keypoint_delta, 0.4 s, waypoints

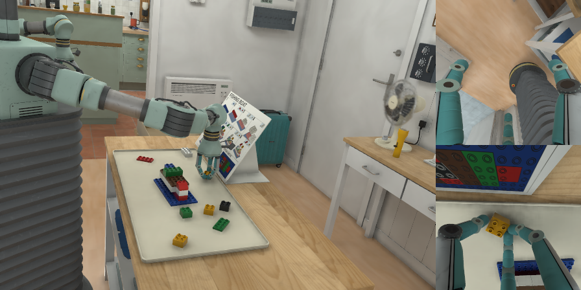R 31 622 1324, 0 100 0, -14 0 -99, 26, tips 0 -46 147, 7 4 147, -7 4 147. L -667 418 1756, 0 100 0, 100 0 7, 142, tips 0 82 147, 71 -41 147, -71 -41 147. Base. Camera 648, 4 35 94, 99 -12 0

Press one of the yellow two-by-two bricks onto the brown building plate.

R500500500497500481503500519t500508499i491495496m509495496 L500500500 B500500500
